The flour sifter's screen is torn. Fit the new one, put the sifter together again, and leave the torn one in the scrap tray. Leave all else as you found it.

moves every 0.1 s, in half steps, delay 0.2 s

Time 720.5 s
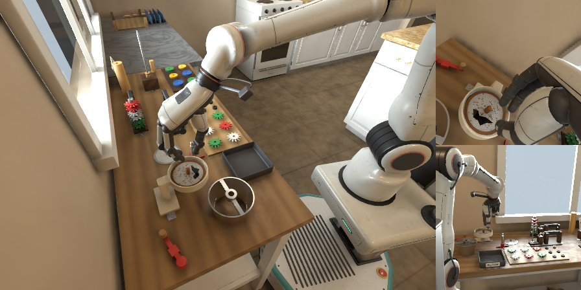C544 R472607350500600499408500460024t521543676i533589678m509589678r486557594l470556585e600517357

R502540501
R503526502
R502510501
R502502501
hold
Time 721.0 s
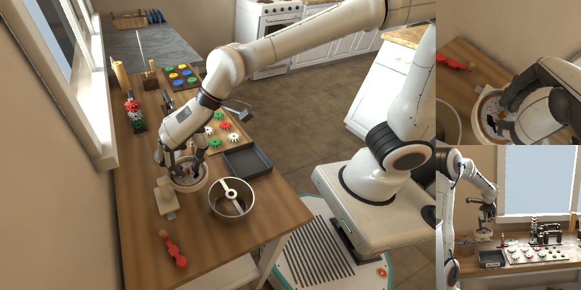C544 R472615345500600499408500460024t521543676i533589678m509589678r486557594l470556585e598517356

hold
R500502503502502501500t500505500i500495500m500494500
R499504504
Rt500505500i500495500m500494500
R502500501t500504500i500495500m500494500
Rt500504500i500495500m500494500
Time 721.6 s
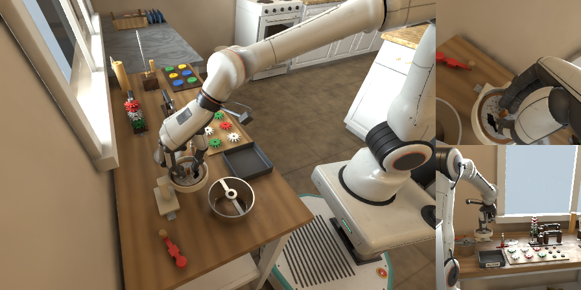C544 R472616345500600500408500461016t521547677i533585678m509584678r486557594l470556585e598517356

Rt500504500i500494500m500494500
Rt500504500i500494500m500494500
Rt500501499i500499499m500499499
Rt501506498i499497498m500498498r500500498l501500498
Rt501512496i499495498m500496497r500500496l501500496
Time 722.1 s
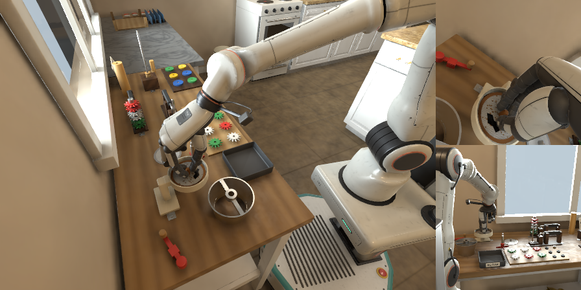C544 R472617345499600500408500461003t521552677i534578679m509576679r486557594l470556585e598517356

R502496501t501510497i499495498m500496498r500500496
R502492501i499494498r500500496l501501496
R500484500r500500496l501501496
R502472501r500501496
R509458504500496500500r500501496l500501497
